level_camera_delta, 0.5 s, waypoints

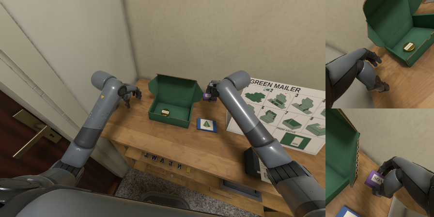R 272 489 505, -10 99 3, 13 -2 99, 46, tips 17 16 124, 26 78 125, 6 79 124, -15 78 121. L -162 489 463, -1 100 -1, -50 -1 -87, 69, tips 16 -4 124, 27 -89 125, 6 -90 125, -16 -90 121. Base. Head 8 50. Camera 616, 0 77 64, 100 0 0

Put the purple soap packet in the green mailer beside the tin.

R465501386499496496486t501512499i499493499m500498500r500498500 L500500500500500500501t500500500i500500500m500500500r500500500 B500500500 E501500
